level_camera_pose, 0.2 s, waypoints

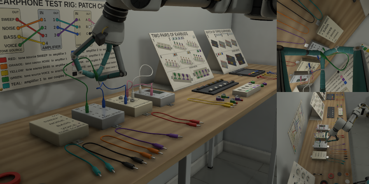R -128 172 773, -33 90 29, -71 -44 56, 11, tips 0 -16 165, 9 4 166, -9 4 166. Base. Camera 318, 0 25 97, 100 0 0
R468543443467590529429456556011t500500500i500500500m500500500 B500500500

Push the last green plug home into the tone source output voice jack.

R457547440457583537436444553001t500509495i490495495m510494494
